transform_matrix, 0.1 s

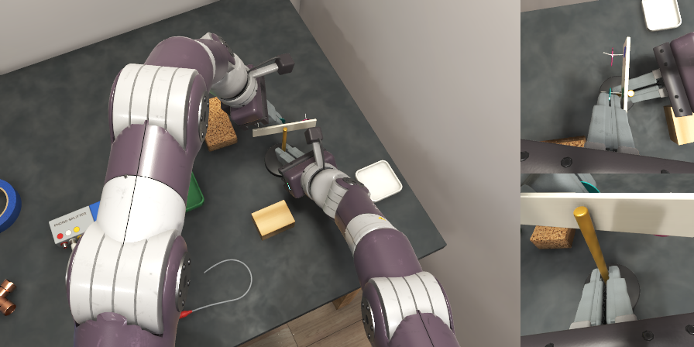R 588 252 842, 44 68 -58, 84 -54 0, 7. L 598 287 930, 27 -36 -89, -85 -52 -5, 0. Camera 144 82 1739, 38 20 -90, 45 -89 0
right matrix: 0.312 0.842 0.439 0.588 0.494 -0.539 0.683 0.252 0.812 0.003 -0.584 0.842; gripper: 0.007
left matrix: 0.444 -0.854 0.273 0.598 -0.774 -0.519 -0.363 0.287 0.451 -0.051 -0.891 0.930; gripper: 0.000

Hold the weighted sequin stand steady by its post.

right matrix: 0.308 0.842 0.443 0.588 0.494 -0.540 0.682 0.252 0.813 0.009 -0.582 0.842; gripper: 0.000
left matrix: 0.444 -0.854 0.273 0.599 -0.774 -0.519 -0.363 0.288 0.451 -0.050 -0.891 0.929; gripper: 0.010
